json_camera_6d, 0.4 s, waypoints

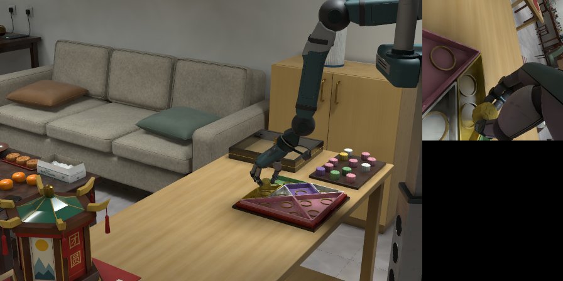R 185 136 1955, 0 81 59, -98 10 -14, 25, tips 16 26 125, 22 66 125, 4 67 126. Base. Camera 834, 1 -94 -33
{"arm": {"position": [0.185, 0.136, 1.955], "rotation": [0.175, 0.581, -0.795, -0.985, 0.102, -0.142], "gripper": 0.025, "thumb": [0.016, 0.026, 0.125], "index": [0.022, 0.066, 0.125], "middle": [0.004, 0.067, 0.126]}, "base": [0.000, 0.000, 0.000]}

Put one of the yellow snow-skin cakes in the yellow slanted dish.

{"arm": {"position": [0.184, 0.156, 1.960], "rotation": [0.176, 0.579, -0.796, -0.984, 0.102, -0.143], "gripper": 0.024, "thumb": [0.015, 0.027, 0.124], "index": [0.022, 0.067, 0.125], "middle": [0.004, 0.066, 0.125]}, "base": [0.000, 0.000, 0.000]}
